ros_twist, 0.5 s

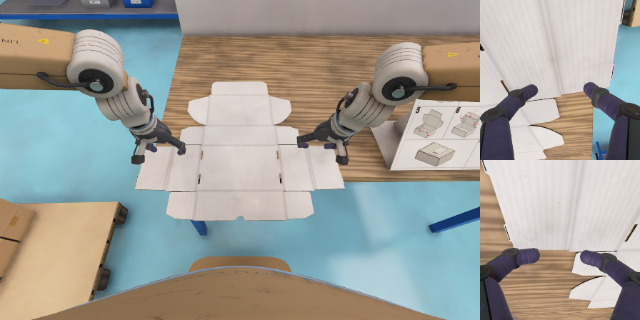R 460 -219 30, 28 8 -96, -2 100 8, 46, tips 0 -32 130, 0 31 131. L 438 209 43, 21 -1 -98, 12 99 1, 59, tips 0 39 146, 0 -37 147. Base. Head 0 57. Camera 93 1 537, 54 0 -84, 0 -100 0

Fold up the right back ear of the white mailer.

right_twist: {linear: {x: 0.067, y: 0.036, z: 0.022}, angular: {x: 0.55, y: -0.07, z: 0.18}}
right_gripper: {position: 0.047}
right_thumb: {thumb_x: 0.000, thumb_y: 0.000, thumb_z: 0.000}
right_index: {index_x: 0.000, index_y: 0.000, index_z: 0.000}
left_twist: {linear: {x: -0.036, y: -0.121, z: 0.009}, angular: {x: 0.08, y: 0.22, z: -0.61}}
left_gripper: {position: 0.110}
left_thumb: {thumb_x: 0.000, thumb_y: 0.028, thumb_z: 0.001}
left_index: {index_x: 0.000, index_y: -0.028, index_z: -0.001}
cmd_vel: {linear: {x: 0.000, y: 0.000}, angular: {z: 0.000}}
head: {pan: 0.00, tilt: 0.00}
